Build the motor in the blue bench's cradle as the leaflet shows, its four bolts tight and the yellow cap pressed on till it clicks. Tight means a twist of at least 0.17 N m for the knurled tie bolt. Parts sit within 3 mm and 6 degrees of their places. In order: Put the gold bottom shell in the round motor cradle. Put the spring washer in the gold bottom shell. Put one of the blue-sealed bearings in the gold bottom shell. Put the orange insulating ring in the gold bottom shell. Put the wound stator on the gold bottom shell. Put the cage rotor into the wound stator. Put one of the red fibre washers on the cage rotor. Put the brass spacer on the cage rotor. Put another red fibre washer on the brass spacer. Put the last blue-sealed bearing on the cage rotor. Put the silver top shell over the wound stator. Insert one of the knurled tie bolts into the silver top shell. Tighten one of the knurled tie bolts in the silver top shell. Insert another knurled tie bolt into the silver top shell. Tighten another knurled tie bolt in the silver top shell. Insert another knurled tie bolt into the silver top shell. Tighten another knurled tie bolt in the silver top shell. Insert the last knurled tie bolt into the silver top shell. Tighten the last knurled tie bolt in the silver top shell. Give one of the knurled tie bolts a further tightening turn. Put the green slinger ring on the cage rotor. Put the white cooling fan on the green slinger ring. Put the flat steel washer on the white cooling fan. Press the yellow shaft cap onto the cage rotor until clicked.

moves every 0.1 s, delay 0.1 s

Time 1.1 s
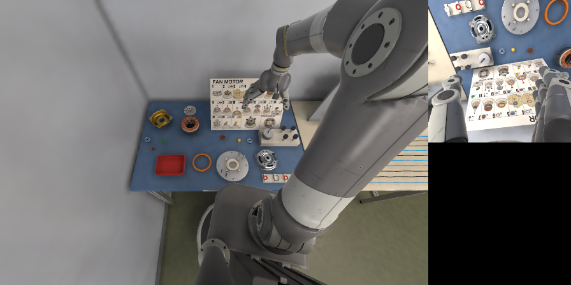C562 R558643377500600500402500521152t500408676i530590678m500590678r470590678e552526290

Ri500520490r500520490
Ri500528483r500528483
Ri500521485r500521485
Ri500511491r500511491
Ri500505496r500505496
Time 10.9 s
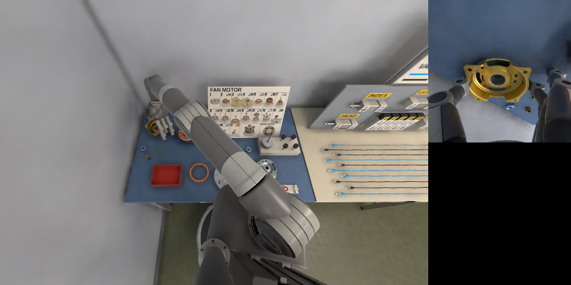C562 R416711391480596478573500432107t500429676i530602673m500559678r470602674e484611330

Rt500515501i500496501m500478498r500498500
Rt500515501i500497501m500476498
Rt500522501i500499500m500466496r500498501
Rt500525501m500464496r500498501
Rt500526501
Rm500463495
R501497500i500499500
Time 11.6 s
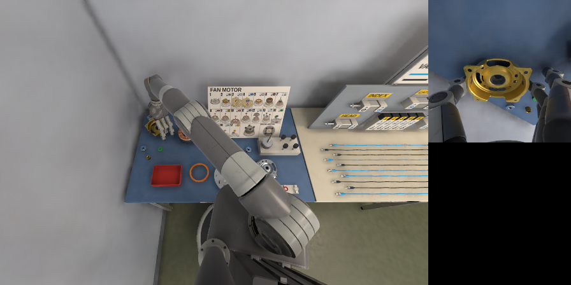C562 R416711391480596478573500432107t500430676i530595676m500560678r470596676e484611330

Rr500499500
hold
hold
R500488499
R500476497
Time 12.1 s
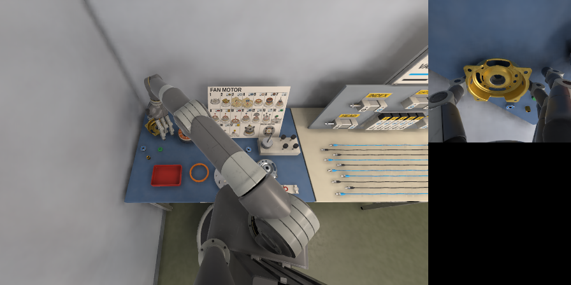C562 R416710390480596478573500432107t500429676i530594676m500560678r470594676e484610330

R502469488
R506469477
R510473470
R516480466
R522486463499498499500
